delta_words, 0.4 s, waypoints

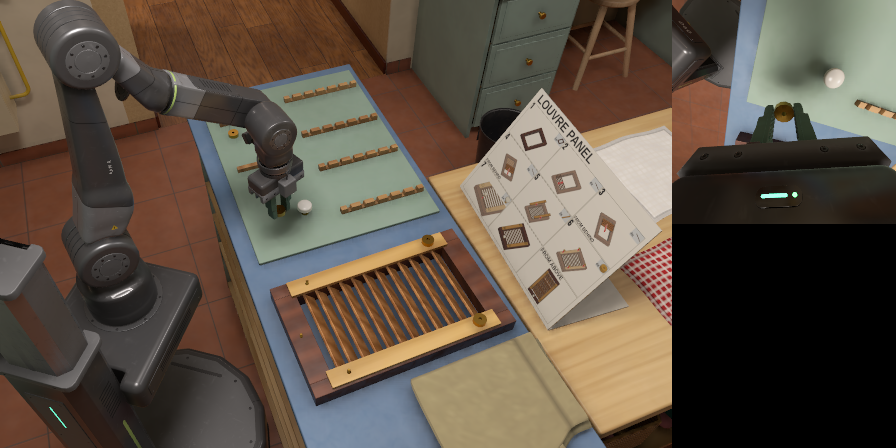R -117 1011 897, 0 100 0, 71 0 70, 25. Base. Camera 2001, 0 76 65, 100 0 0

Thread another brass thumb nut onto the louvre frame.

R right 40 near 90 ccw 25 close 25 B500500500
